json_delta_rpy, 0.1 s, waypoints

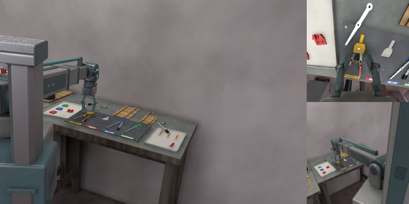R 641 -210 60, 0 0 -100, -18 -98 0, 46. Base. Camera -797 -334 607, 94 -16 -31, -12 -98 13

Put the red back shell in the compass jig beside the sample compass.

{"arm": {"position": {"x": 36.2, "y": 55.3, "z": 0.0}, "rotation": {"roll": 0.0, "pitch": 0.0, "yaw": 1.0}}, "base": {"forward": -0.3, "left": -0.5, "turn_left": 0.0}}
